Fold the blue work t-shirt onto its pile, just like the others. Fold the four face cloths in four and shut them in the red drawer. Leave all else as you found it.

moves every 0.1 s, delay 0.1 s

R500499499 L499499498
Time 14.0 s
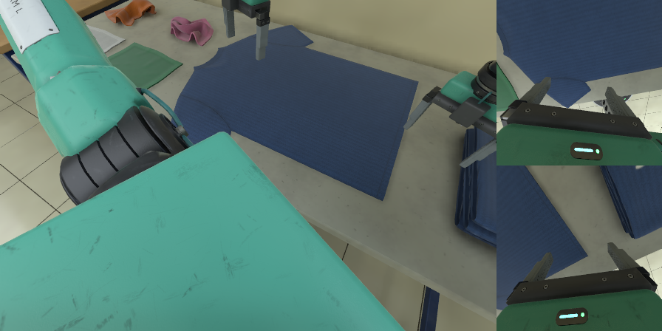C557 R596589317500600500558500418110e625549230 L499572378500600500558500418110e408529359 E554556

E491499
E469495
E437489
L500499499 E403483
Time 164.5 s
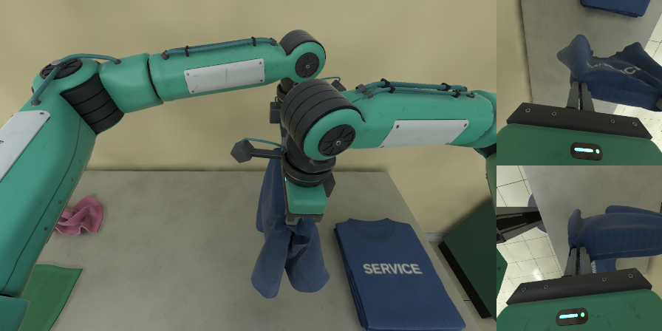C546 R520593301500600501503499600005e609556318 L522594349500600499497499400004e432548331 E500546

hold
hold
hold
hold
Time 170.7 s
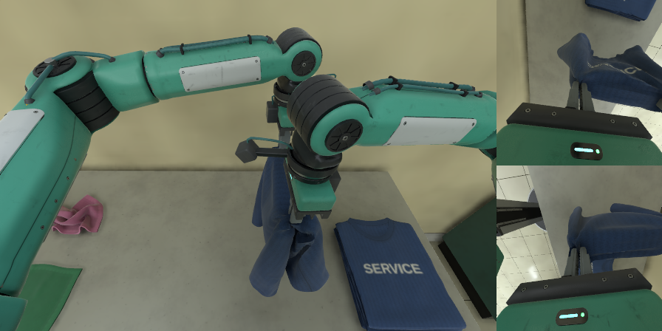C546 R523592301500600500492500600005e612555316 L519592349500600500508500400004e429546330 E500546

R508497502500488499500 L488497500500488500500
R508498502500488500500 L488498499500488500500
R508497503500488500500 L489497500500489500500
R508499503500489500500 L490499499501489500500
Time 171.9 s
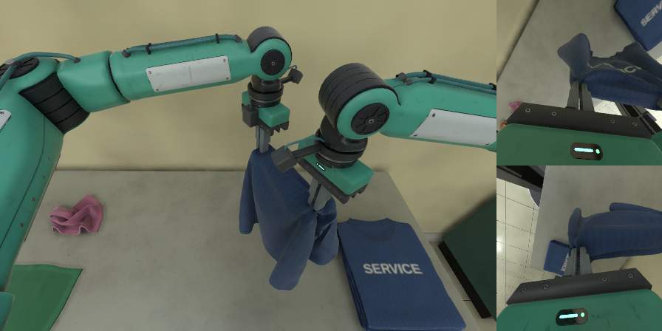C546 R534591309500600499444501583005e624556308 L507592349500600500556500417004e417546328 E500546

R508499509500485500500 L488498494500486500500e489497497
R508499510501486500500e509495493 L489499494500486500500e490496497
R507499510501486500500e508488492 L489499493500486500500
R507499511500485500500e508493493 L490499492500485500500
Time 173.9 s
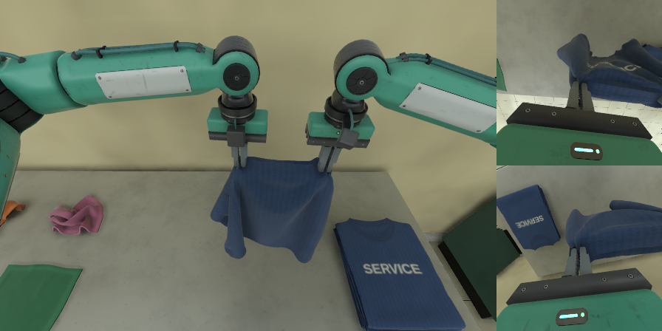C546 R543592333500600499400500506004e628558304 L495592336500600501600500494004e403543324 E500546

R500499505501494500500 L499499495500494500500e500496499
R500498501
L499499498
hold
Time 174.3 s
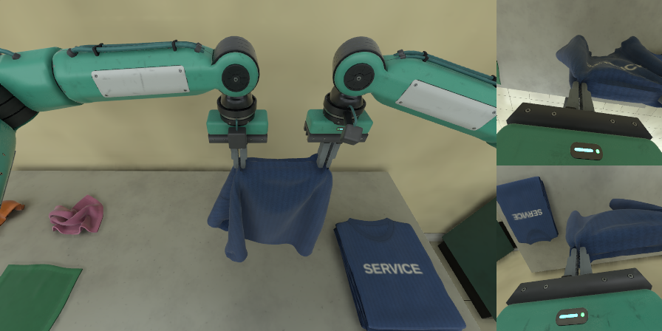C546 R543591335500600500400500501004e628558305 L495591335500600501600500499004e403541324 E500546

hold
hold
hold
L499499499500499500500
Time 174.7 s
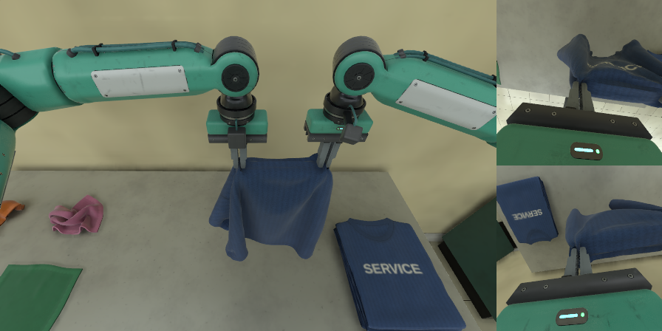C546 R543591335500600500400500501004e628558305 L495591335500600501600500499004e403541324 E500546

R499499498500499499500
hold
hold
R500499499
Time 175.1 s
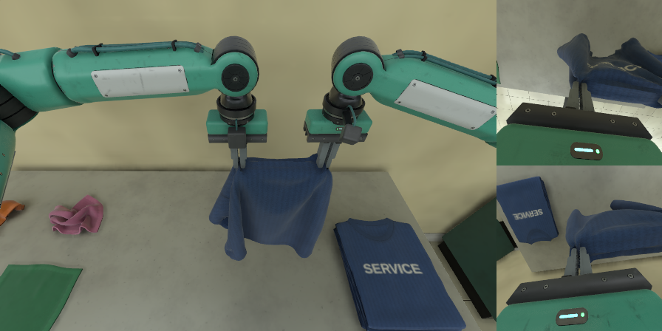C546 R543591335501600499400501501004e628558305 L495591335500600501600500500004e403541324 E500546

hold
hold
B499496500
B497488500
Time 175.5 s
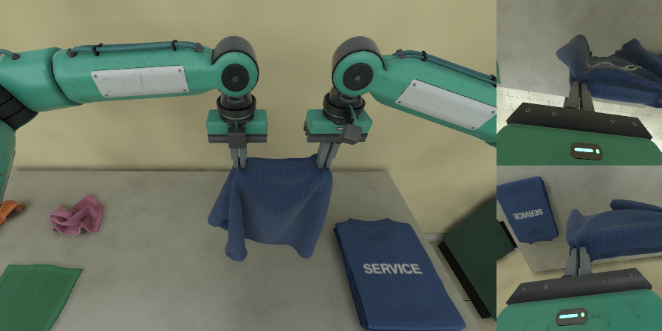C546 R543591335501600499400501501004e628558305 L495591335500600500600500500004e403541323 E500546

L500499498 B494477500
B491467500
B489458500
B488451500
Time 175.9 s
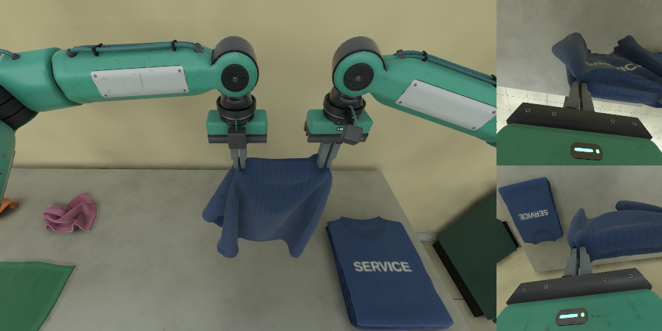C546 R544591334501600499400501501004e629558304 L495591335501600500600499499004e404541323 E500546

B486444500
B484439501
B483435501
B483433500
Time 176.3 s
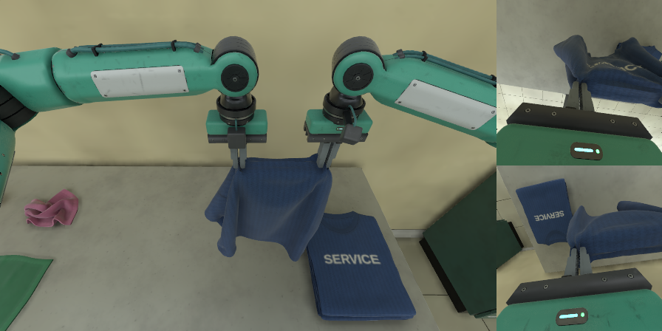C546 R543591334501600499400501501004e625558305 L495592335500600500600500500004e400541324 E500546

B482431500
B482431500
B483433500
B484437500
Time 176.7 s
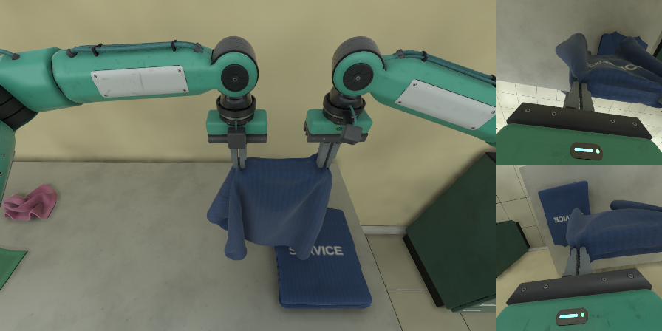C546 R543591335500600499400500501004e627558305 L495591335500600501600500500004e402541324 E500546

R497499499500500500500 B485442500
B486448500
B488455500
B491463501
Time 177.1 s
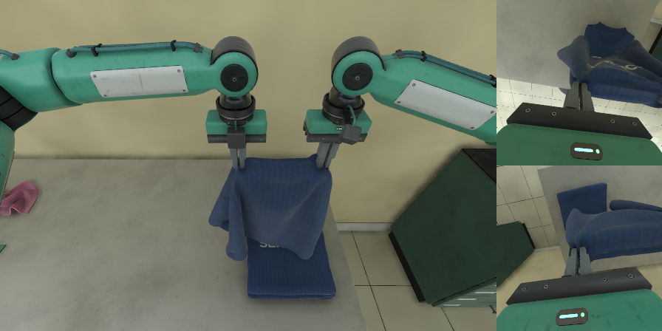C546 R542591335500600499400500501004e624558306 L494591335500600501600500500004e399541324 E500546

B493472500
B495482500
B498492500
hold
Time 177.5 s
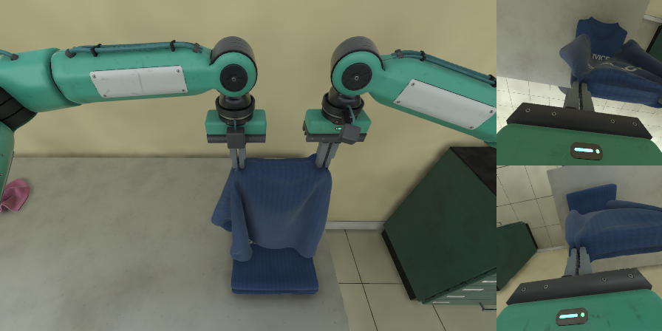C546 R542591335500600499400500501004e626558306 L494591335500600501600500500004e401541324 E500546

hold
hold
hold
hold
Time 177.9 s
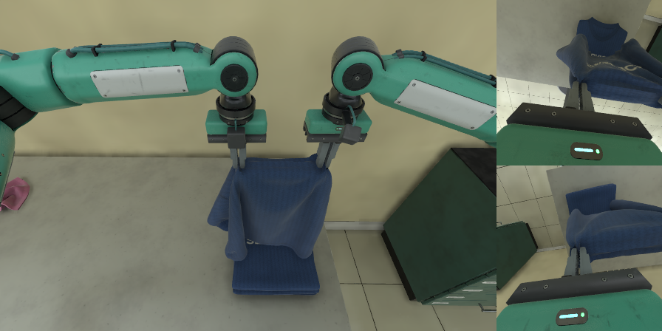C546 R543591334500600499400500501004e628558305 L495592335500600500600500500004e403541323 E500546

hold
hold
hold
hold
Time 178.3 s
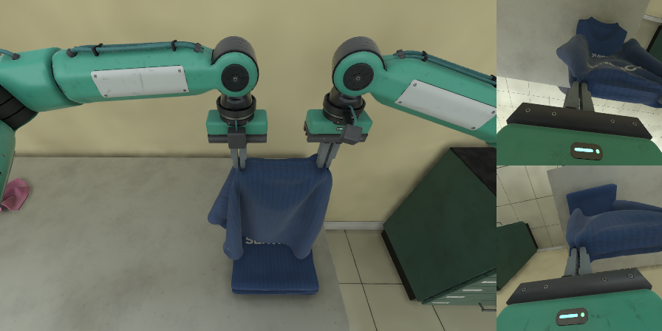C546 R543591335500600499400500501004e628558305 L495591335500600501600500500004e403541324 E500546

hold
hold
hold
hold
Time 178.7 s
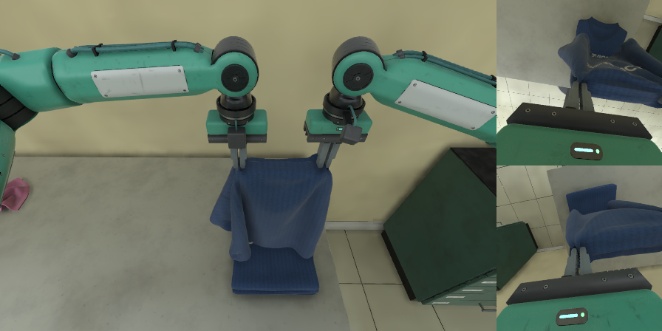C546 R543591335500600499400500501004e628558305 L495591335500600501600500500004e403541324 E500546

hold
hold
hold
hold
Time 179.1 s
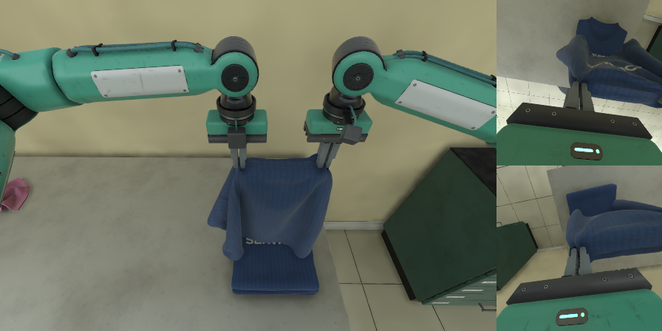C546 R543591335500600499400500501004e628558305 L495591335500600501600500500004e403541324 E500546

hold
hold
hold
hold
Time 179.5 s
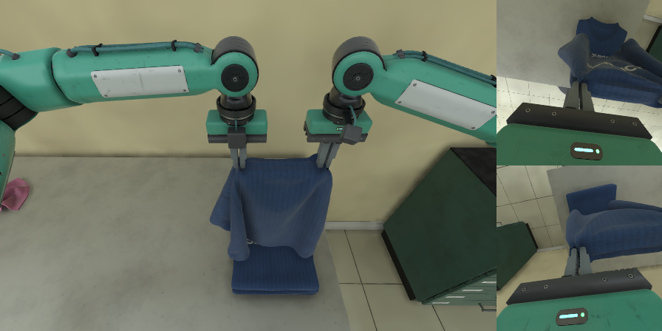C546 R543591335500600499400500501004e628558305 L495591335500600501600500500004e403541324 E500546

hold
hold
hold
hold
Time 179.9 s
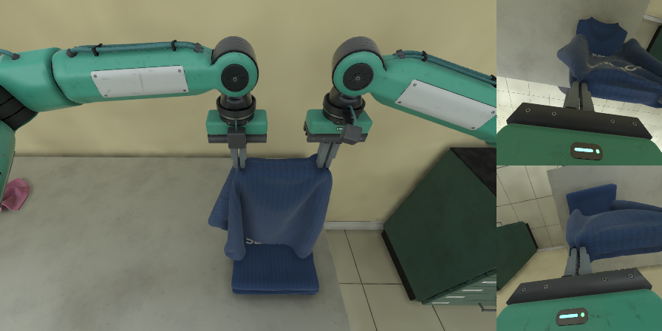C546 R543591335500600499400500501004e628558305 L495591335500600501600500500004e403541324 E500546

hold
hold
hold
hold
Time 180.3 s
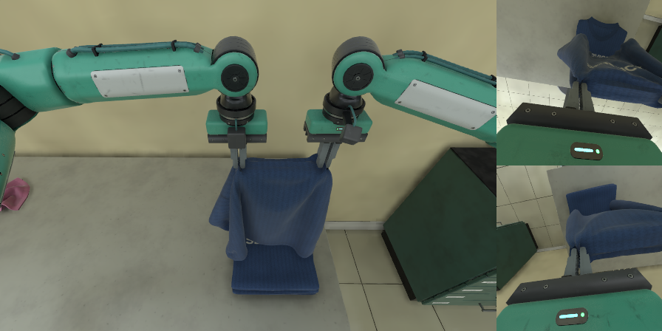C546 R543591335500600499400500501004e628558305 L495591335500600501600500500004e403541324 E500546

hold
hold
hold
hold
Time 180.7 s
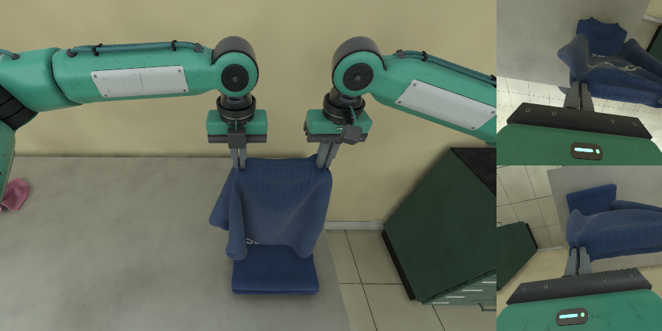C546 R543591335500600499400500501004e628558305 L495591335500600501600500500004e403541324 E500546

hold
hold
hold
hold
hold
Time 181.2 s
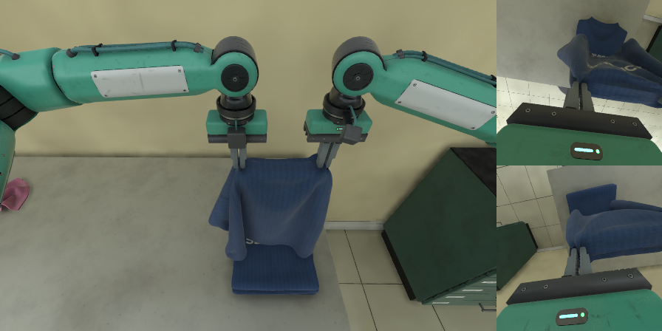C546 R543591335500600499400500501004e628558305 L495591335500600501600500500004e403541324 E500546

hold
hold
hold
hold
hold
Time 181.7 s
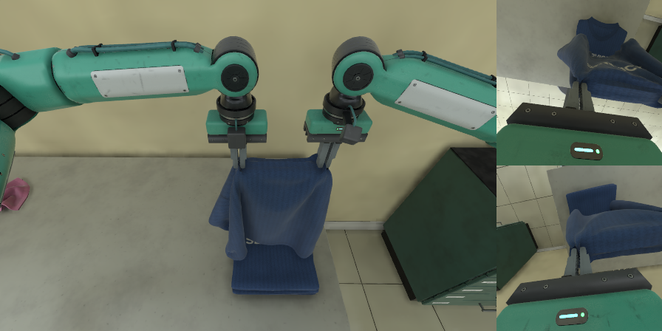C546 R543591335500600499400500501004e628558305 L495591335500600501600500500004e403541324 E500546

hold
R502499513e498490501 L501498513
R504498528e495485503 L503498528
R505497536 L504498536
R505498536 L503499536
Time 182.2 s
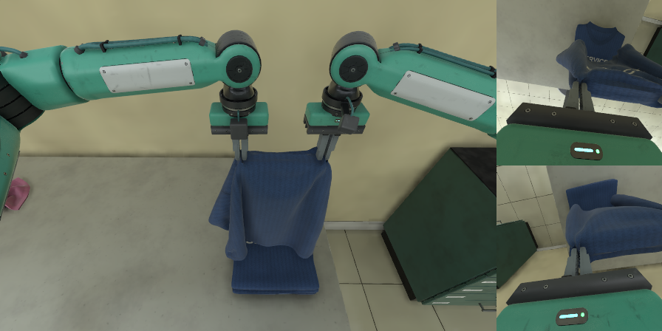C546 R544590344500600499400500501004e627554306 L496590345500600500600500500004e406542325 E500546

R504499534 L503498534
R504499532 L502498532
R503498531 L502498531e515500505
R503498531501500499500 L501498531e514498504
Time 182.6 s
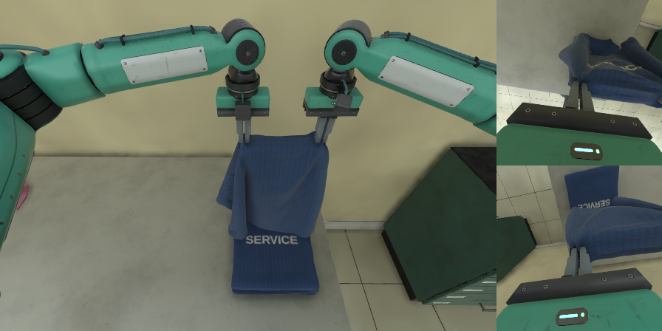C546 R546590357500600499400500501004e624555308 L497590357500600500600500500004e409543326 E500546

R502499530 L501499531
R501500530 L500499531
R500499530 L499500531500500500500
R499500531 L499500531
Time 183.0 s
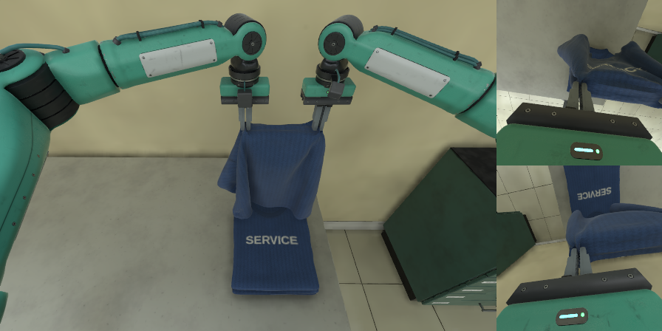C546 R547591372500600499400500501004e617555313 L498591372500600500600500499004e417544328 E500546

R499501532 L499502531
R500502532e480498511 L499502531501500500500
R500503531e479498511 L499504531
R499504530e476498512 L499504530
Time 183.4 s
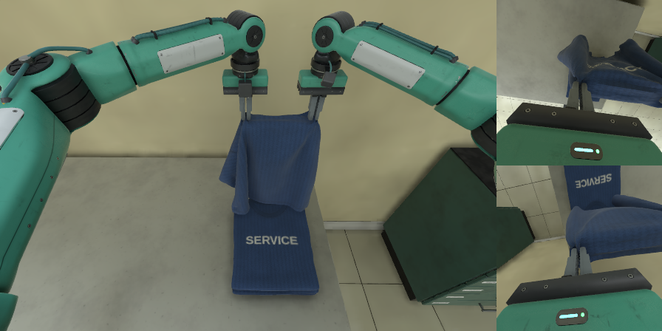C546 R547592384500600499400500501004e611555316 L498592384500600500600500499004e422545329 E500546

R499506527 L499506527
R500506524 L499506524
R500506519 L498506519
R499508514 L499507514
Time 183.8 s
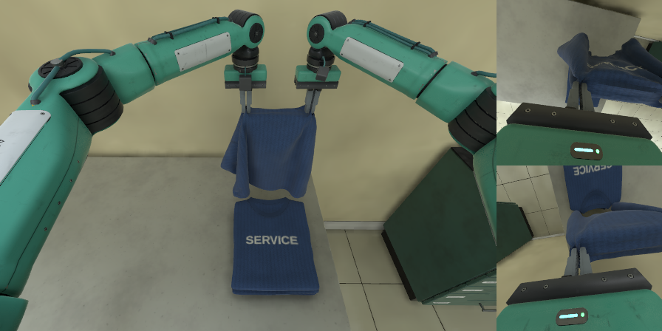C546 R548595396500600499400500501004e601554321 L498595397500600500600500499004e433547330 E500546

R499509509 L499509509
R499512506 L499512506e513506501
R500515504 L499516505e512507501
R500519504 L499519504
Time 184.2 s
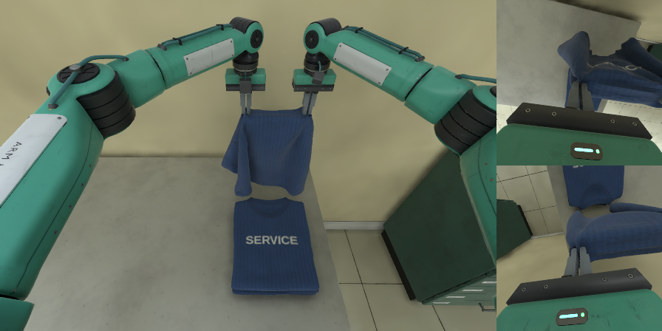C546 R548601400500600499400500501004e599557322 L499600401500600500600500499004e437550330 E500546

R500520503 L499521503
R499520502 L499520502
R499517501 L498516501
R499514499 L498514499
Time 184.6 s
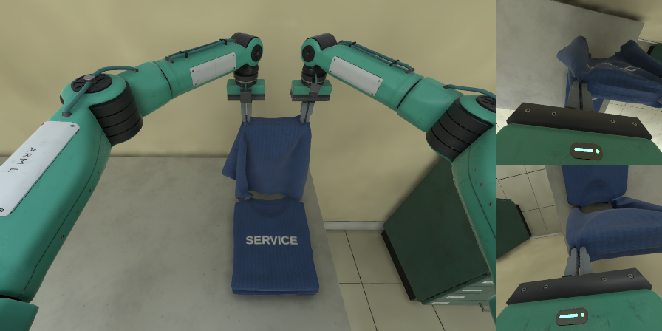C546 R548609402500600499400500501004e597561323 L499609402500600500600500499004e438555330 E500546

R499509496 L499510495
R499507491 L499508491
R500505486 L498505486
R500504481 L498504480
